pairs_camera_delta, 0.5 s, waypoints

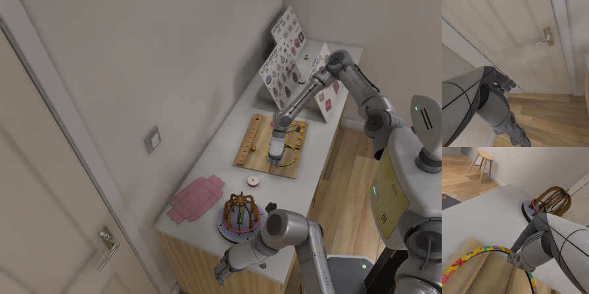R 278 87 1596, 7 69 72, -32 70 -63, 0, tips 17 41 134, 18 58 135, 7 49 68, -11 46 60. L 57 338 909, 7 68 73, 97 -21 9, 104, tips 9 10 133, 25 -112 135, 6 -113 135, -11 -113 131. Base. Camera 1310, -7 -68 -73

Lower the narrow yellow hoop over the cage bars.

R: position x=-66 y=+44 z=-164 rotation rx=-2.1 ry=-22.6 rz=-24.2 thumb thumb_x=+3 thumb_y=+27 thumb_z=-12 index index_x=+5 index_y=-26 index_z=-13 middle middle_x=+0 middle_y=+0 middle_z=+0 ring ring_x=+0 ring_y=+0 ring_z=+0 | L: position x=+0 y=+1 z=+0 rotation rx=+0.1 ry=+0.0 rz=+0.0 | base forward=+0 left=+0 turn_left=+0.0
